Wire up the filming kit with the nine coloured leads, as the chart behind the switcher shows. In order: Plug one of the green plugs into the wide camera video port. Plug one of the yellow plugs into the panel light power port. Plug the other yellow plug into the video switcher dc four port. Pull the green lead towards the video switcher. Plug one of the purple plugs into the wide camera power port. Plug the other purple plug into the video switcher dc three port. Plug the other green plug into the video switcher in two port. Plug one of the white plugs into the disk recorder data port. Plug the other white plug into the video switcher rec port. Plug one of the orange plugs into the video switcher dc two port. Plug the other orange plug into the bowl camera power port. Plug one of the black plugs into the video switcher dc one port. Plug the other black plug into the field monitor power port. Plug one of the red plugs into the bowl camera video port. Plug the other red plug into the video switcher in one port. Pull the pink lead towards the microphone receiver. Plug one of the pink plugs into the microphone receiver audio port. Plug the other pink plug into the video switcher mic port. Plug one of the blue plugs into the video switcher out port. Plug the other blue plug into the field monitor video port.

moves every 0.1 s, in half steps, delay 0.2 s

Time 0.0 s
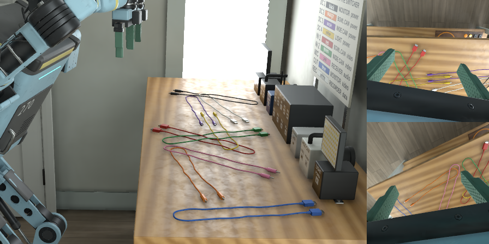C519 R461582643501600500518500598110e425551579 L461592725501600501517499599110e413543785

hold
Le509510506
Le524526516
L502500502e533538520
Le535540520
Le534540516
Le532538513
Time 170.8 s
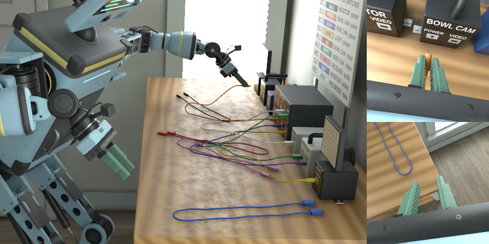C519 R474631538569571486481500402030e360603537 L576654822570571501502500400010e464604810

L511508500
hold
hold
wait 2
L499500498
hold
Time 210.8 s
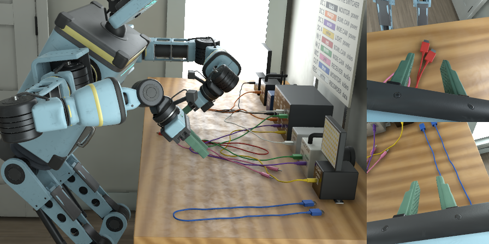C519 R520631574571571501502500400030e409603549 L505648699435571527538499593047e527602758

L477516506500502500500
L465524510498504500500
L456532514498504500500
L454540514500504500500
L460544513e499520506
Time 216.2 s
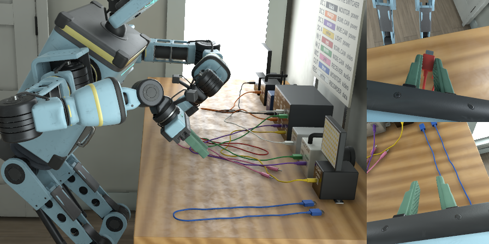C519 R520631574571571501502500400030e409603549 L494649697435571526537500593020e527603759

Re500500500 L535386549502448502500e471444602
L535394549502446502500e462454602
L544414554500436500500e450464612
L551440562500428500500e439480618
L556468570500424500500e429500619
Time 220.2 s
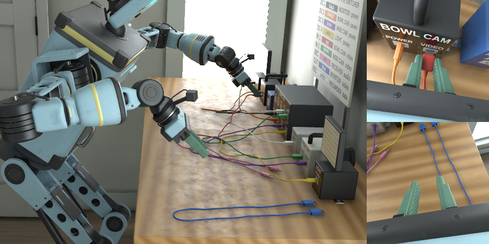C519 R520631574571571501502500400030e409603549 L587658809569573504505500400020e479602831

L508500501498500498500
hold
hold
L514500500
L518500501
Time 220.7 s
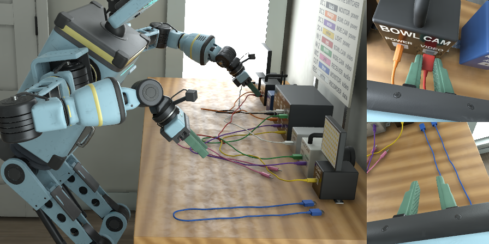C519 R520631574571571501502500400030e409603549 L587658809569573503505499400020e479602831

L522500500
L525502502
L525502502
L523502502501500496500
L512500502
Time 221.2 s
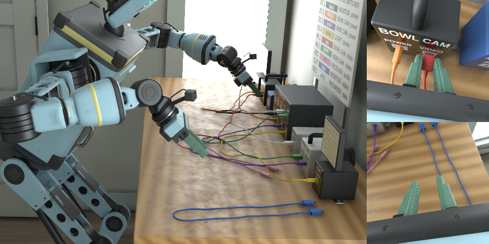C519 R519631574571570501502500400030e409603549 L588657809568573503505499400020e481602831

L504500501
L500500500
L496500501
hold
hold
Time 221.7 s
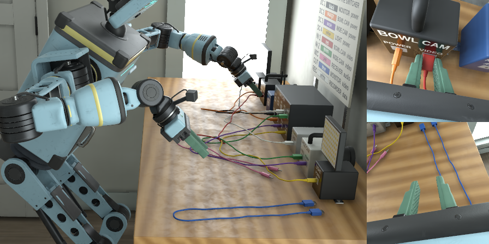C519 R520631574571571501502500400030e409603549 L588658809569572503505500400020e480602831

L496500499500500500512
hold
hold
hold
L498498500
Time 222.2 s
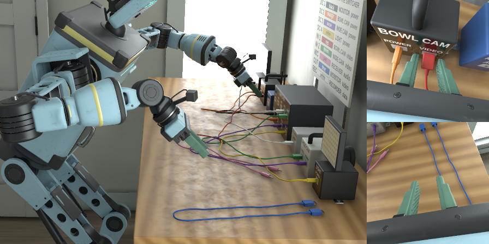C519 R520631574571571501502500400030e409603549 L588658809569572503505500400032e480602831

L488488500
L476474500
L461456496500504500500
L449442486500512500515
L444436457502534500500
L445434426502558500500
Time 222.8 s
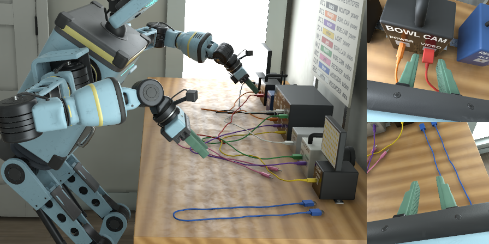C519 R520631574571571501502500400030e409603549 L583652808569572502504500400032e475602833

L448442407500572502500
L449452401500580502500
L450472399500582500500
L451488401500580500500
L449498401498580500500
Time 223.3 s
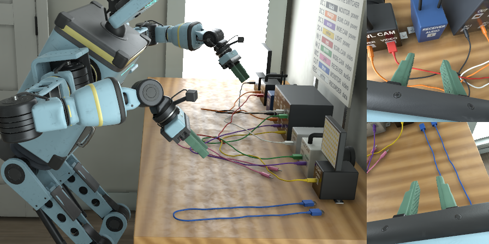C519 R520631574571571501502500400030e409603549 L569637789561573468454500411047e466602836

L447502403498580502500
Re500502500 L446502406498580500500e553482479
L444502408500580500500
L444500410500580500500
L443502414500580502500
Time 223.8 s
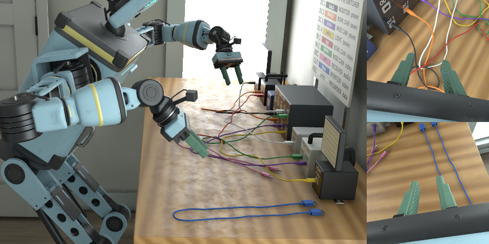C519 R520631574571571501502500400030e409603549 L556635763524572435406500465047e475600833

Re500502500 L445500416498578500500e580486448
L446500418498578500500e583486439
L444502420500580500500e585488429
L446502422500580500500e584492419
L447502424498578502500e580494409
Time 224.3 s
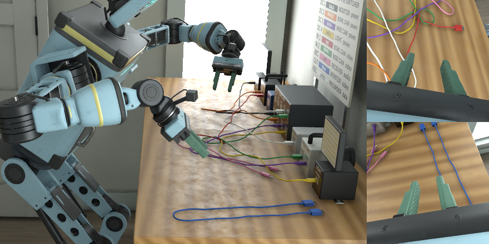C519 R520631574571571501502500400030e409604549 L540635737470572437410500543047e500595817

L449502425498578502500e578494398
Re498496498 L451510427500578500500
L453520429500576500500
L458524434500570500500
L466530443500560500500
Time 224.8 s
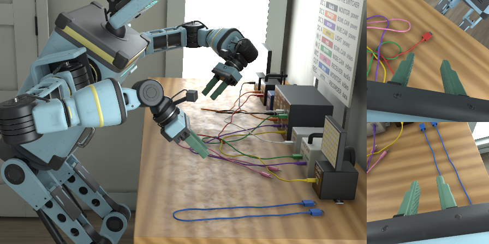C519 R520631574571571501502500400030e409603549 L527636716435571474463500593047e520594789

L472534456498548500500
L480538467498536500500
L489534482500522500500
L494528491500510500500
L497516496
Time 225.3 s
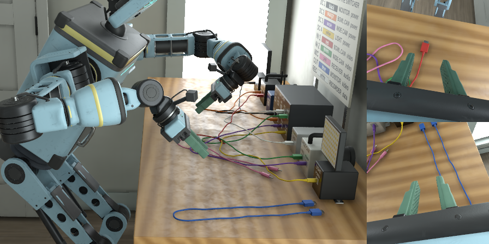C519 R520631574571571501502500400030e409604549 L519645704430571506509500600047e526599768

hold
hold
L490508502500500500488
L478518504
L462530504500498500500
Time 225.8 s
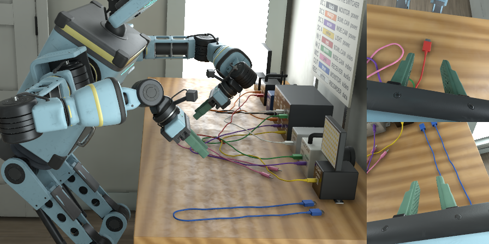C519 R520631574571571501502500400030e409604549 L519648703430571508511500599047e526601768

L452540506e497514521
L450548504500498500500e497516519
L454550504
L466546504
L476542502
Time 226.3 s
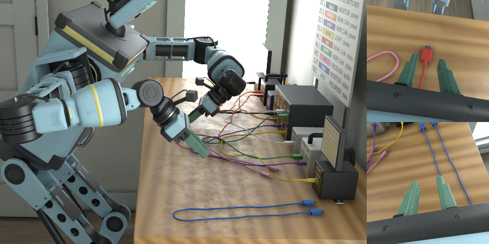C519 R520631574571571501502500400030e409604549 L509657704430571507510500600035e526604771

L488528500
L492518501
hold
L498504500500498500465
hold
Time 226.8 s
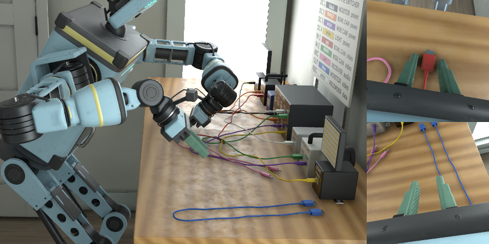C519 R520631574571571501502500400030e409604549 L503666704430571507510500600035e526609772

L498504500500500500500
hold
hold
hold
L504490499
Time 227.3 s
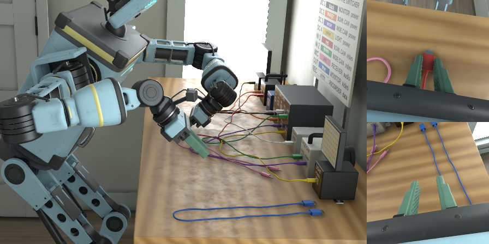C519 R520631574571571501502500400030e409604549 L503666704430571507509500600020e526610772

L510470500
L520444499e501464504
L528424499500496500500e501454504
L533402501502486500500e496448515
L535384502502472500500e490442534
L534376507500460500500e484440547
